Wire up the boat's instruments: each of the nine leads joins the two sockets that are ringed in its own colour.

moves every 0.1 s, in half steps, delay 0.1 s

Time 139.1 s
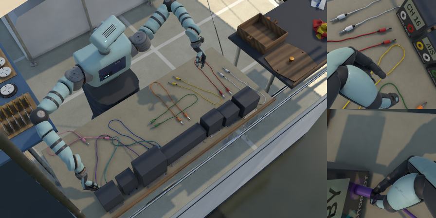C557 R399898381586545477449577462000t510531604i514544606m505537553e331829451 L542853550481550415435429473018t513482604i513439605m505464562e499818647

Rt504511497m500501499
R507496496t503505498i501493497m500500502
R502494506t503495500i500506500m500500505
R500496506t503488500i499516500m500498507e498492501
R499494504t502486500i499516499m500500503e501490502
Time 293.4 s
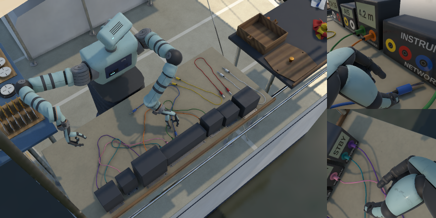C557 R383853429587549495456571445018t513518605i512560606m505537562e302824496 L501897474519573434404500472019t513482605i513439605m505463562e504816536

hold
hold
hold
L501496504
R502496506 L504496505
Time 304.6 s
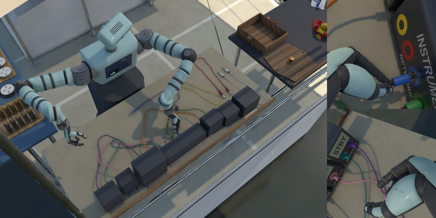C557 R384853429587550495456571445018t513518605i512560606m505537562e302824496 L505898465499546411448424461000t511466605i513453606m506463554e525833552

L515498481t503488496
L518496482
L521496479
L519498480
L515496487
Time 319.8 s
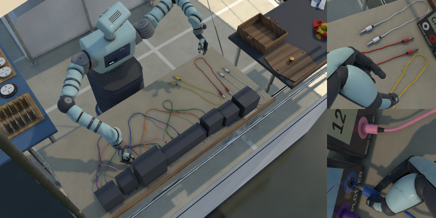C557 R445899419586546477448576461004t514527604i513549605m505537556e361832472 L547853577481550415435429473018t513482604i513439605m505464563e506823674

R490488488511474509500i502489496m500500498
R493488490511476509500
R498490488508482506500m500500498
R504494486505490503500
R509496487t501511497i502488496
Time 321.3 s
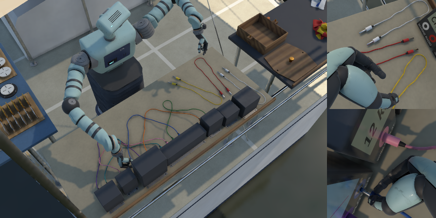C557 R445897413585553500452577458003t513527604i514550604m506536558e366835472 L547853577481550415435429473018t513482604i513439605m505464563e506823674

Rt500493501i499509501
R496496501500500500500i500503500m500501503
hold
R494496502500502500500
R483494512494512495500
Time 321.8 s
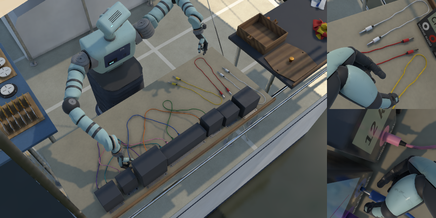C557 R445897414585553500451577458018t513518605i513561605m506536562e366835472 L547853577481550415435429473018t513482604i513439605m505464563e506823674

R470490524489524491500
R461486531488528489500
R463486530488526489500
R479492519494516494500
hold
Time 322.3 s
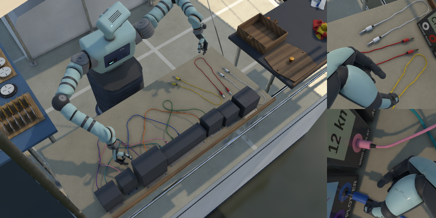C557 R437894419586545477449577461018t513517605i513561605m506536562e354828473 L546853577481550415435429473018t513482604i513439605m505464563e506823674

hold
hold
R515504495499502498500t500505500i500498501
R530512489497504497500i500496501
R532514488497502497500t500505500i500496500
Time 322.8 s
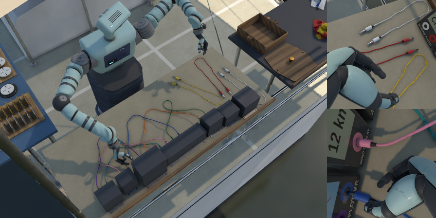C557 R440895418586544475449577462016t513520605i513560606m506536562e355829473 L547853577481550415435429473018t513482604i513439605m505464563e506823674

R527510492t500504499i500496499
R514504498t500501500
Ri500499500
hold
Rt500502500i500499500
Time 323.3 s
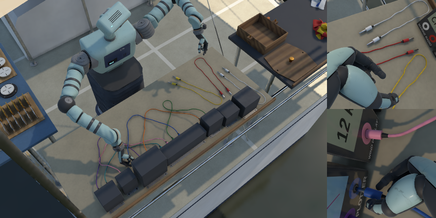C557 R445898416586543474450577461010t513523605i513556605m506536562e361832472 L547853577481550415435429473018t513482604i513439605m505464563e506823674

Rt500505500i500496500
Rt500505500i500495500
Rt500505500
Rt500505500i500495500
Rt500502500i500499500
Rt500505498i501495498m500500499
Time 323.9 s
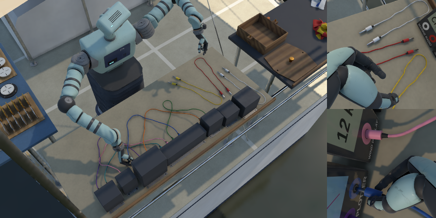C557 R445898416586543474450577461003t513528605i513552606m506536562e361832472 L547853577481550415435429473018t513482604i513439605m505464563e506823674

Rt501509497i502491497m500500497
Rt501511496i502489496
Rm500500497
Rt501511496m500500497
hold
Rm500500497
R498496501501500502500t501513496i502487496
R494492502508498506500t502521492i503479491m500500497
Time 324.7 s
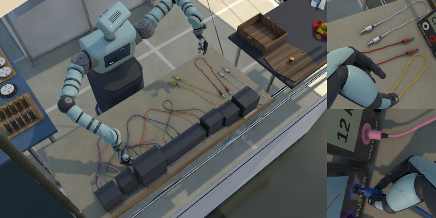C557 R445898416586544474450577461002t513529604i513551605m506537556e361832472 L547853577481550415435429473018t513482604i513439605m505464563e506823674

R494488502513494509500t503525489i505475488
R499490498511494507500t503525488i504474487
R506492492m500501499
R507494488m500501499
R510496486
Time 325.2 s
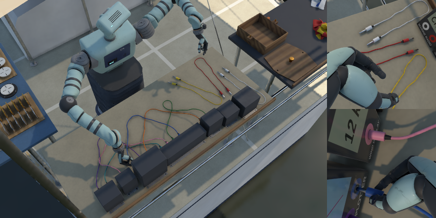C557 R445897415584550481447577466000t511531604i513550605m506537554e363831472 L547853577481550415435429473018t513482604i513439605m505464563e506823674

R509496489
R506496492
hold
Rt507524489
Rt505518493i504480492
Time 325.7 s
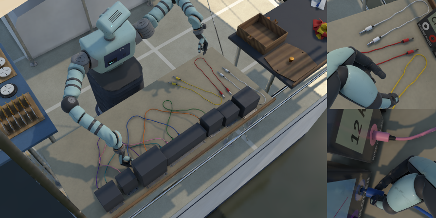C557 R446897414584550481446577466001t510531604i513551605m506537553e365832472 L547853577481550415435429473018t513482604i513439605m505464563e506823674

Rt501506498i501493498
Rt500499500i500501500
Rt500499500i500501500
Rt501498500i500501500
Rt501498500i500501500
Rt500496500i500503499
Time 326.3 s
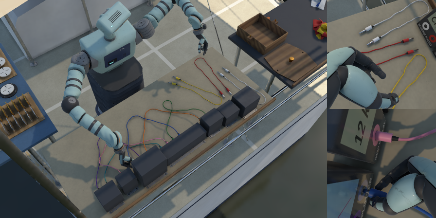C557 R446897413585550481447577465004t510529604i513554606m506537553e366832472 L547853577481550415435429473018t513482604i513439605m505464563e506823674

Ri500503499
hold
Rt501498500i500500501m500499504
R497498503t502498500i500499500m500500505e506496500
R492500509498502499500t502498501i500499500m500500505
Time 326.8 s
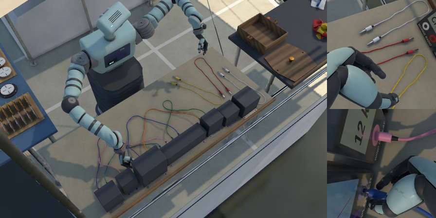C557 R446897413585550481447577465009t510525604i513557606m506537555e366832472 L547853577481550415435429473018t513482604i513439605m505464563e506823674

R490500514495502497500m499500503
R486500517495500497500m499501503
R487500519496500495500t501500500m500500502
R487502519496502495500m500500502
R489502518495502497500
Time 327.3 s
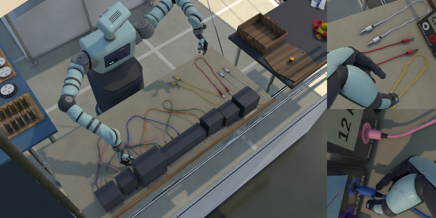C557 R444897417586546478449578463011t512523605i513556605m505537560e362830472 L547853577481550415435429473018t513482604i513439605m505464563e506823674

R493500512m500500502
hold
Rm500500501
Rt500503500i500498500
Rt500505500i500495500
hold
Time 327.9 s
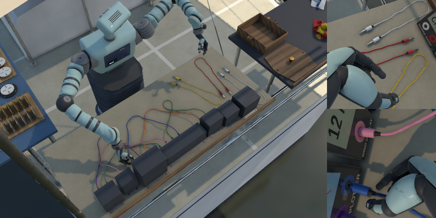C557 R443898419586545476449577462010t513524604i513556605m505537562e359830473 L547853577481550415435429473018t513482604i513439605m505464563e506823674

Rt500505500i500495500
Rt500504500i501495500
Rt500504500i501495500
Rt500504500i501495500
Rt500505500i500495500
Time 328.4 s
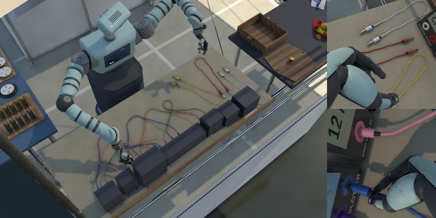C557 R443898419586545476449577462000t513530605i514548606m505537562e359830473 L547853577481550415435429473018t513482604i513439605m505464563e506823674

Rt500502499i500498499
Rt501507498i501492498m500500499
Rt501512496i502487495m500500497
Rt501514496i502488495
Rm500500497
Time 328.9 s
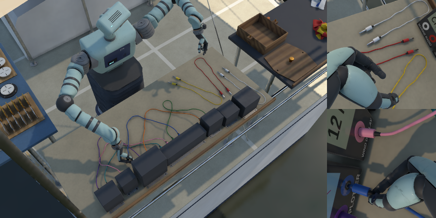C557 R443898419586545476449577462000t513531605i514544606m505537560e359830473 L547853577481550415435429473018t513482604i513439605m505464563e506823674

Ri502489496m500500497
Rt501515495i502488495
R499496502m500500497
hold
R503496497m500500498
R505496490m500500498
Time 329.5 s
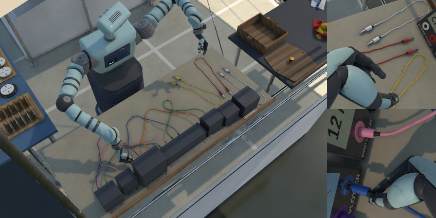C557 R443898419586545476449577462000t512532605i514545606m505537556e359830473 L547853577481550415435429473018t513482604i513439605m505464563e506823674

R509496487499500498500
R512498484
R513498481m500501499
R515496481
R515496481
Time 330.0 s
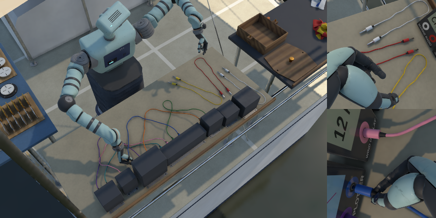C557 R444898417586545477449578462000t509534604i514545606m505537554e362831472 L546853577481550415435429473018t513482604i513439605m505464563e506823674

R514496483
hold
hold
R503496495t504506498i501493497m500499502
R497494503t504494500i500506499m500500505
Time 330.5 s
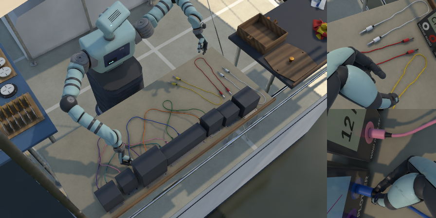C557 R445898415586545477449577463000t509534604i514545606m505538553e364832472 L546853578481550415435429473018t513482604i513439605m505464563e506823674

R495496506t503485500i499514499m500498507
Rt503484500i499516499m500500504
R495494504m500500502
R494492506t501495500i500505500m500500502
R494496506m500500502
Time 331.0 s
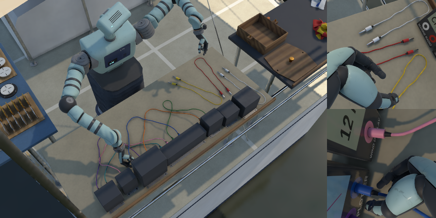C557 R445898416586545476449577462017t513519604i513560605m505537559e362831472 L547853577481550415435429473018t513482604i513439605m505464563e506823674

R494496506m500500503
R484490509i500499500
R473480515m500500501
R463464522
R456450526
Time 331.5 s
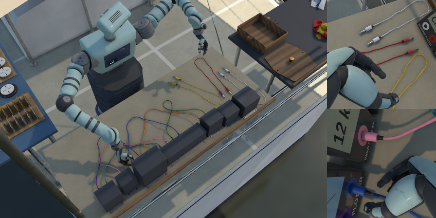C557 R442896418586545476449577462018t513518604i513561605m505537563e358829473 L547853577481550415435429473018t513482604i513439605m505464563e506823674

R456436528
R462434526e458462519 Le503498497
R477458515
R492486507
hold
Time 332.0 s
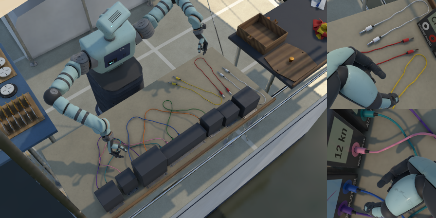C557 R432882424586544476450577462018t513518604i513561605m505537562e346820477 L546853577481550415435429473018t513482604i513439605m505464563e506823674

hold
R486496517
R478494530
R482494522
hold
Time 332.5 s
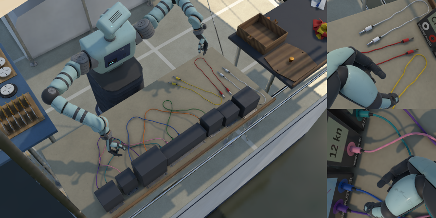C557 R430882427586545476450577462018t513518604i513561605m505537562e342819478 L547853577481550415435429473018t513482604i513439605m505464563e506823674

hold
hold
R499498502
hold
B501503500
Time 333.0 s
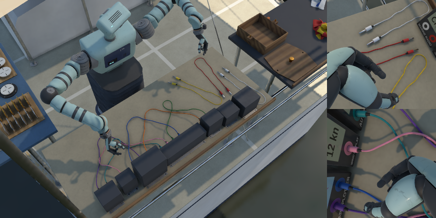C557 R429882428586545476450577462018t513518604i513561605m505537562e341819479 L547853577481550415435429473018t513482604i513439605m505464563e506823674

B506513500
B512526500
B517538501
B521547501
B524552501
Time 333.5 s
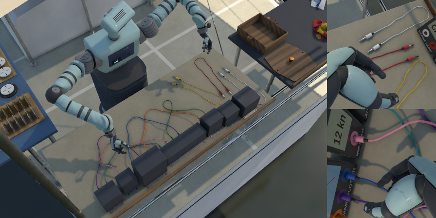C557 R439882430587544477450578462018t513518604i513561605m505537562e353819481 L556852579481550416434430473018t513482604i513439605m505464563e517823677

B524552501
B522548501
B518540500
B513530500
B508517501
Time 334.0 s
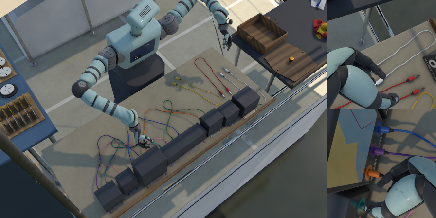C557 R470882437586545477449577462018t513518604i513561605m505537562e381819487 L587854587481550415435429473018t513482604i513439605m505464563e545823683

hold
hold
hold
hold
hold
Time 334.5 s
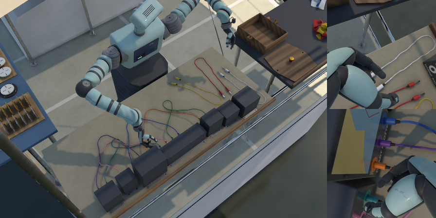C557 R473882438587544477450578462018t513518604i513561605m505537562e386819488 L590852587481550415435429473018t513482604i513439605m505464563e549823685

hold
hold
hold
hold
hold
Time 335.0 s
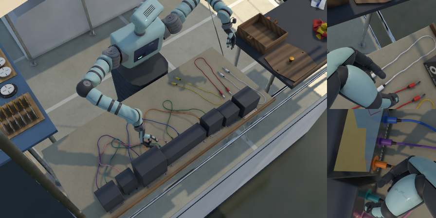C557 R474882438586545477450577462018t513518604i513561605m505537562e386819488 L591853588481550415435429473018t513482604i513439605m505464563e549823684

R507496523500516500500
R515496548500532500500
R518494557500536500500
R520492559500536500500
R521494561500538500500
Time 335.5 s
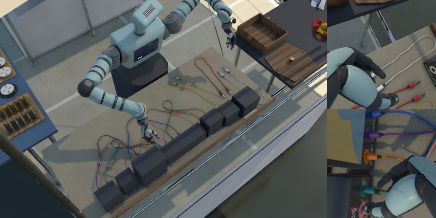C557 R476882445581545461444578472018t513518604i513561605m505537562e389818487 L591853587481550415435429473018t513482604i513439605m505464563e549823684

R524496564500538500500
R526498565500538500500
R527498567500538500500
R526496570500536500500e589486502
R526498571502536499500e590484508
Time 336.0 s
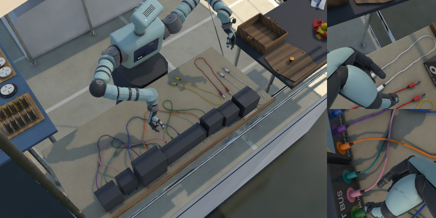C557 R483881462562544435437578493018t513518604i513561605m505537562e407815485 L591853587481550415435429473018t513482604i513439605m505464563e549823684

R528500571502538499500e595494511
R528500571500538500500
R529500573500536500500
R529500573500536500500
R531500572502536499500
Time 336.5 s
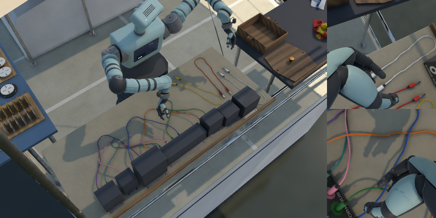C557 R490882481535544417439578515018t513518604i513561605m505537562e432813489 L591853588481550415435429473018t513482604i513439605m505464563e549823684

R529502573502536499500
R529504573500536500500
R528504571501536502500
R526502565506534506500
R525502559512532511500
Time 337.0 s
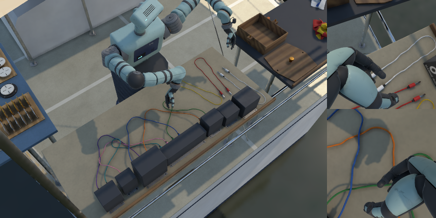C557 R498883501504544410447577536018t513518604i513561605m505537562e454817499 L591853588481550415435429473018t513482604i513439605m505464563e549823684

R521504556515530514500
R521504554515530514500
R520504552516530512500
R520504552518530511500
R520504550518530511500
